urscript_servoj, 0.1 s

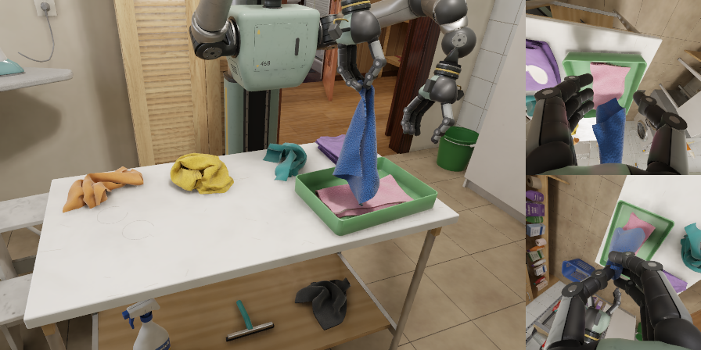R joints 137 6 -123 64 -70 42 -55, 666 -52 1129, 30 11 -95, -85 -41 -32, 3, tips 0 -6 143, 23 2 144, 0 15 147, -23 6 145. L joints 119 30 -116 75 -67 33 -39, 665 173 973, 13 -29 -95, 99 4 12, 59, tips 0 39 145, 23 -37 147, 0 -37 146, -23 -37 146. Torso joints 604. Base. Camera 1327 -592 1374, -78 36 -51, 40 92 3
servoj([2.3908, 0.0976, -2.1432, 1.1243, -1.2194, 0.7353, -0.9669]) # right
rq_move(248) # right
set_thumb([0.000, -0.006, 0.143]) # right
set_index([0.023, 0.002, 0.144]) # right
set_middle([0.000, 0.015, 0.147]) # right
set_ring([-0.023, 0.006, 0.145]) # right
servoj([2.0811, 0.5280, -2.0225, 1.3117, -1.1658, 0.5833, -0.6807]) # left
rq_move(136) # left
set_thumb([0.000, 0.039, 0.145]) # left
set_index([0.023, -0.037, 0.147]) # left
set_middle([0.000, -0.037, 0.146]) # left
set_ring([-0.023, -0.037, 0.146]) # left
set_torso([0.604])
set_base([0.000, 0.000, 0.0000])

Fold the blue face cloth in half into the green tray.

servoj([2.4003, 0.1253, -2.1450, 1.1530, -1.1887, 0.7584, -1.0575]) # right
rq_move(255) # right
set_thumb([0.000, 0.001, 0.139]) # right
set_middle([0.000, 0.005, 0.144]) # right
set_ring([-0.023, 0.004, 0.144]) # right
servoj([2.0791, 0.5445, -2.0130, 1.3116, -1.1638, 0.6016, -0.6849]) # left
rq_move(134) # left
set_thumb([0.000, 0.040, 0.145]) # left
set_index([0.023, -0.038, 0.147]) # left
set_middle([0.000, -0.038, 0.147]) # left
set_ring([-0.023, -0.037, 0.147]) # left
